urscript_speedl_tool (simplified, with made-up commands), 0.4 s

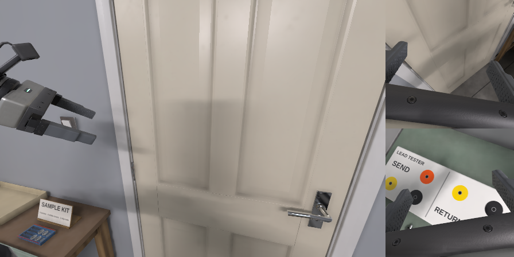R 588 477 -413, 65 71 29, 41 0 -91, 110. L -243 79 322, 62 54 57, 50 28 -82, 110. Base. Head 38 15. Camera 1406, 0 27 96, 100 0 0

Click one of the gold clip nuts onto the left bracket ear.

right: speedl(in_tool([-0.001, 0.001, -0.001, 0.00, 0.00, 0.00]), a=5)
right: rq_move(0)
left: speedl(in_tool([0.002, 0.001, 0.002, 0.00, 0.00, 0.00]), a=5)
left: rq_move(0)
set_base([0.053, 0.003, 0.103])
set_head([0.00, 0.00])
